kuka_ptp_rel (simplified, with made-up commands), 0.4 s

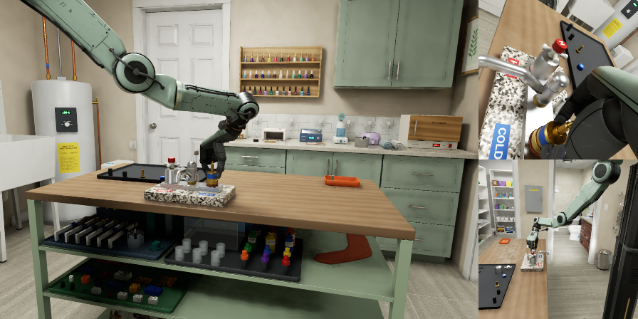R joints 40 39 44 33 -100 -115, 568 -273 915, 0 0 -100, 23 97 0, 17, tips 20 31 148, 20 80 150, 9 54 76, -13 52 67. Torso joints 796. Base. Camera -340 -804 1143, 89 42 -17, 43 -90 2

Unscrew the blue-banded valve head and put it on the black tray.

PTP_REL {A1 1.78, A2 -7.02, A3 12.51, A4 3.27, A5 4.27, A6 16.05}
GRIP(18.9)
SET_thumb({thumb_x 0.6, thumb_y -7.5, thumb_z 1.2})
SET_index({index_x -1.0, index_y 7.1, index_z 1.0})
